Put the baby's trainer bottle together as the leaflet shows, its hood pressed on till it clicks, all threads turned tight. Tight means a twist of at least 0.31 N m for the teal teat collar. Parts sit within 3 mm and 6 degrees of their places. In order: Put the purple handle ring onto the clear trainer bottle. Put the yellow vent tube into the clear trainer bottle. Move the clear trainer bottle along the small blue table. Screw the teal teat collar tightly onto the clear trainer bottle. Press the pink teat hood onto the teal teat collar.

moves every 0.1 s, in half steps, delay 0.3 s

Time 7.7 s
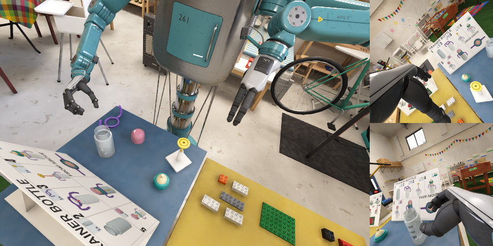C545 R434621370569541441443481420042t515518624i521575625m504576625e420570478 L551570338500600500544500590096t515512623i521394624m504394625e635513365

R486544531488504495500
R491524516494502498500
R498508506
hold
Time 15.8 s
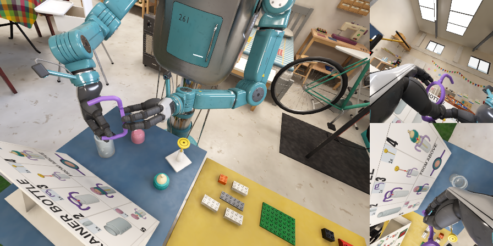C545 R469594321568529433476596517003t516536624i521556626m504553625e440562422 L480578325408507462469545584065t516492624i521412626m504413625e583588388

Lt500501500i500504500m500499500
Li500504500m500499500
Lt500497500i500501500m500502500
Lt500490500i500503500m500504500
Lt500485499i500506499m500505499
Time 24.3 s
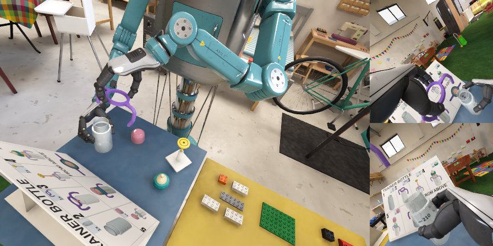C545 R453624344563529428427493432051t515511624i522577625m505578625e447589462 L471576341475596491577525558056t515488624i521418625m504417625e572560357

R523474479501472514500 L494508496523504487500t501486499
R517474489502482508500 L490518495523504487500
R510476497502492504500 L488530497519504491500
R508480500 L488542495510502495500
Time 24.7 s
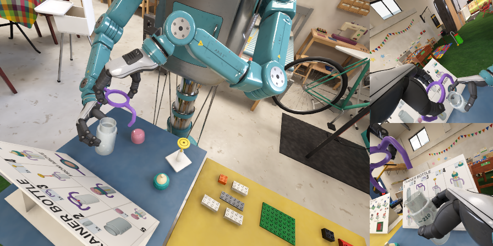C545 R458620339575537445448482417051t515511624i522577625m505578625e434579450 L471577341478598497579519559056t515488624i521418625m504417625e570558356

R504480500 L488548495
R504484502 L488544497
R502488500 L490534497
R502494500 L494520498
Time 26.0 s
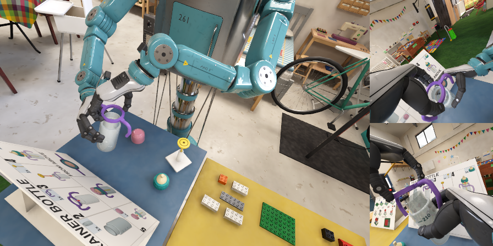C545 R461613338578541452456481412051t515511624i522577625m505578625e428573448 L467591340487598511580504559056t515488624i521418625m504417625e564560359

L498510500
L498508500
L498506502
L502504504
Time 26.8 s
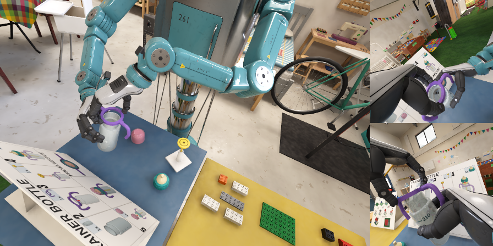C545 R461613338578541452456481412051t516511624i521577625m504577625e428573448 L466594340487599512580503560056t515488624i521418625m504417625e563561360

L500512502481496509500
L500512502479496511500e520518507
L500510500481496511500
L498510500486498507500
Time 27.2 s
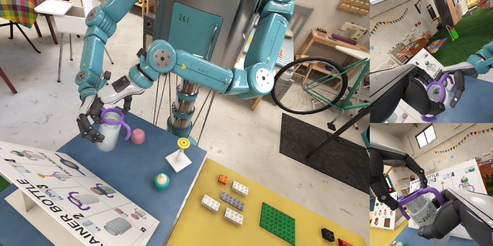C545 R461613338578540452456481412051t515510624i521576625m504577625e428573449 L466595341485599507579508560056t516488624i521417625m504417625e564562360

L496512500
R500500500 L496510500
L498510498
L498510498
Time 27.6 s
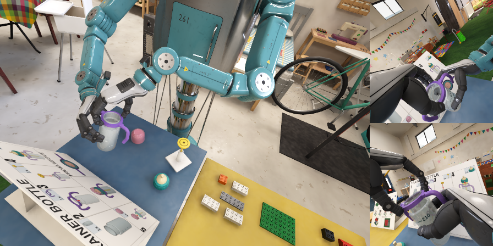C545 R461613338578541452456481412051t516510624i521577625m504577625e428573449 L466598341478597493577522560056t517488625i521417625m504417625e568566362

Rt502537491 L498512500t499487498
L498510500
L498504500
hold
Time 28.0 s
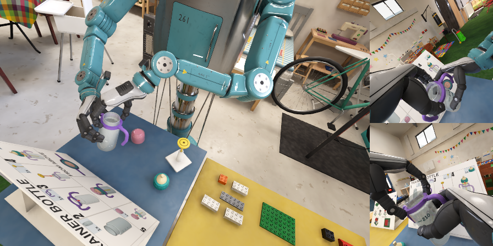C545 R461613338578541452456481412051t516510624i521577625m504577625e428573449 L465600340478597493577522560056t517488625i521417625m504417625e567567363

hold
Lt500490500i499506500m500505500
Lt500497500i500502500m500502500
Lt500501500i500499500m500499500
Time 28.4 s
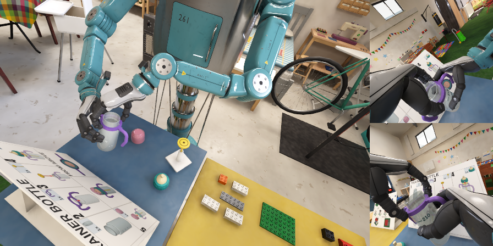C545 R461613338578541452456481412051t516510624i521577625m504577625e428573449 L465601340478597493577522560056t516488624i521417625m504417625e567567363

L500498500t500501500m500498500
L502490500t500501500i500498500m500498500
Rt501537491 L506480500t500502500i500497500m500497500
L510462503t500506500i500494500m500495500
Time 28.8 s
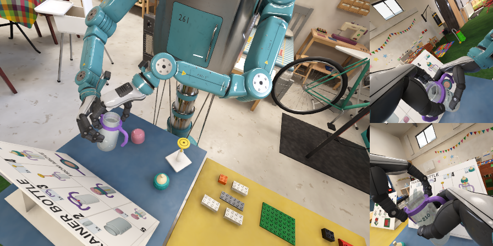C545 R461613338578541452456481412051t516510624i521577625m504577625e428573449 L465601340478597493577522560059t516490624i521416625m504416626e567567363

L516446503t500506500m500495500
L526438503502502496500
L538438504504508492500
L558450507509520486500
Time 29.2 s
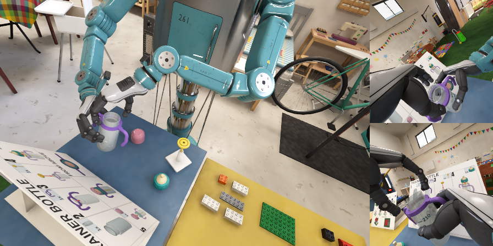C545 R461613338578541452456481412051t515510624i521576625m504577625e428573449 L466595341478597493577522560067t516494624i521411625m504412626e568566362

L578468506511530485500e562460467
L592494507509536484500
L596516507507540484500
L594538509505538486500
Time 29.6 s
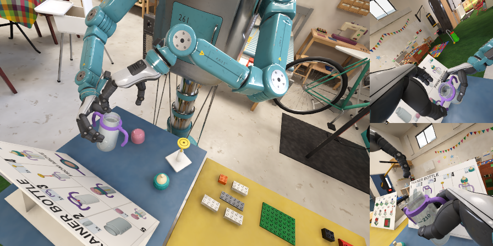C545 R461613338578540452456481412051t515510624i521576625m504577625e428573449 L474584342483598497582516555072t516496624i521410625m504410626e573561357

L590552507501532488500
L588562507497524490500
L586564507494518494500
L584566507496514496500
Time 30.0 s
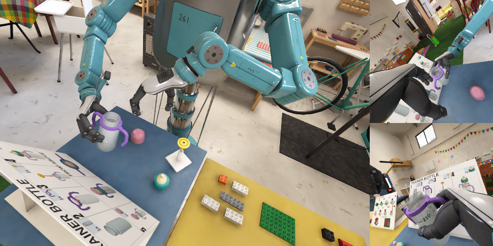C545 R461613338578541452456481412051t515510624i521576625m504577625e428573448 L494586343494600504595505532072t516497624i521410625m504410626e591556354

L578564506498508498500
L562554505498504498500
L546540503
L526522501
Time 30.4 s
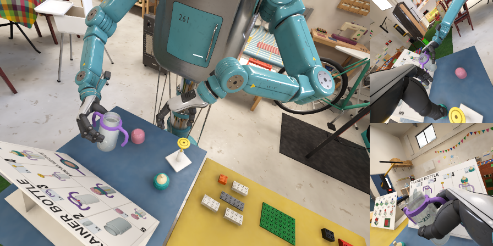C545 R461613338578541452456481412051t515510624i521576625m504577625e428573449 L515601345499600501599500516072t516497624i521410625m504410626e608557359

L510508501500502500500
L502502500
hold
hold
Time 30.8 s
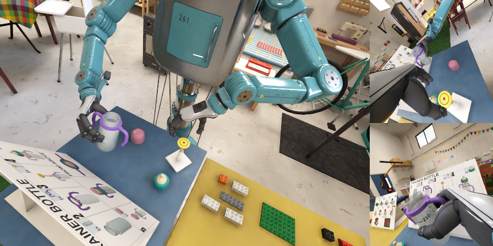C545 R461613338578541452456481412051t515510624i521576625m504577625e428573449 L523608345500600500599500515072t516497624i521410625m504410626e617557363

L500506500t499494500i500505500m500505500
L500518500
L500538498i500505500m500505500
L500552498t500499500i500501500m500501500
L500552498t500495500i500503500m500502499
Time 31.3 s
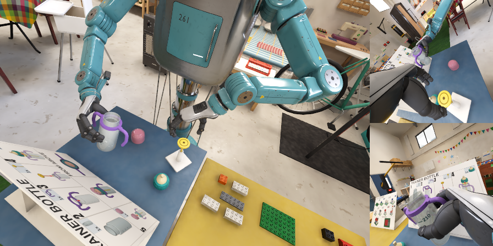C545 R461613338578541452456481412051t515510624i521576625m504577625e428573449 L524609345500600500599500515069t515495624i521411625m504411626e618557364

L500542500t500498500m500503500
L500526500t500497500m500502500
L502514500t501492500i500506500m500503500
L500506500t500501500i500501500m500501500
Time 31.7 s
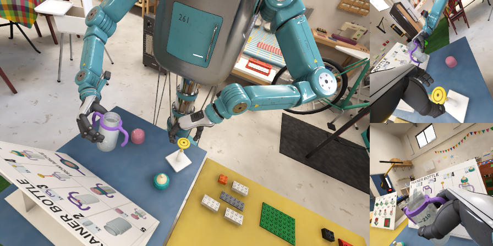C545 R461613338578541452456481412051t515510624i521576625m504577625e428573449 L524619345500600501599500515060t515490624i521415625m504415625e616560365

Lt500502500i500499500
Lm500499500
hold
Lt500501500
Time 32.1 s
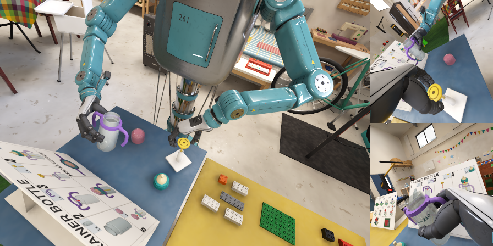C545 R461613338578541452456481412051t515510624i521576625m504577625e428573449 L524623345500600500599500515050t515485624i521420625m504419625e616562366

hold
Lt500497500i500503500m500503500
Lt500495500i500505500m500505500
Lt500495500i500505500m500505500
L500498500498500500500t500496500i500505500m500505500
Lt500496500i500505500m500505500
L500500502t500496500i500505500m500505500
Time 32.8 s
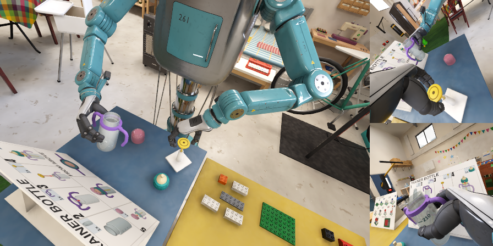C545 R461613338578541452456481412051t515510624i521576625m504577625e428573449 L524623345500600500599500515051t515486624i521421625m504420625e616562366

Lt500501500i501500500m500505500
Lt500497500i500501500m500501500
Rt503538491i500477494m500486495 L500500500t500496499i500502499m500499499
L500498500t500494499i500503499m500500499
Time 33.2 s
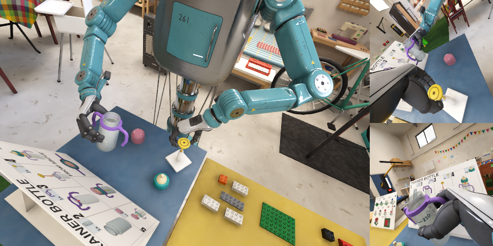C545 R461613338578541452456481412051t515510624i521576625m504577625e428573449 L524622345500600499599500515042t515483625i521426626m504426626e616562366

L500494500i500503500m500502500
L500486500t500496500
L500476500m500502500
L500460500
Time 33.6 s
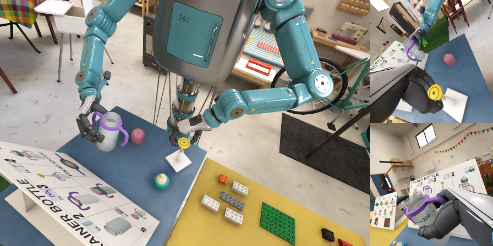C545 R461613338578541452456481412051t515510624i521576625m504577625e428573448 L524622345500600500599500515042t515483624i521426625m504426625e616562366

L500446500
L498434500
L492426502
L478422505498500502500
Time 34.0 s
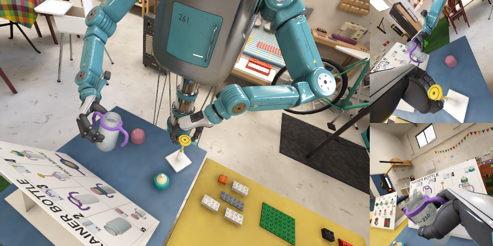C545 R461613338578541452456481412051t515510624i521576625m504577625e428573449 L524617345500600499599500515041t515482625i521426626m504426626e617560365

L462420508494500504500
L449420511492500504500
L439418513494502506500e448486467
L435418508496502508500
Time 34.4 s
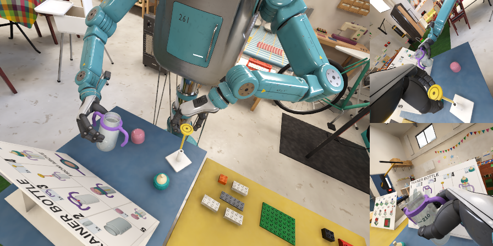C545 R461613338578541452456481412051t515510624i521576625m504577625e428573448 L522604345500600499599500515041t515482625i521426626m504426626e616555362

L436418502495500512500
L434420498497500514500
L432422494501500516500
Rt504538491 L428426492501500516500
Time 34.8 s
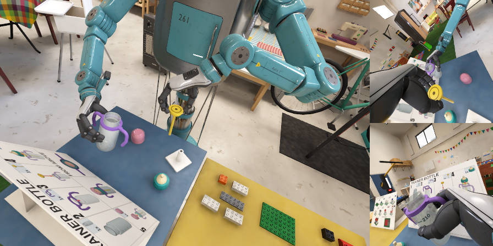C545 R461613338578541452456481412051t515510624i521576625m504577625e428573449 L509584348495600494599506514041t515482625i521426626m504426626e606553356

L424432490501500514500
L420444490499500510500
L420460490500500508500
L432488490500498506500
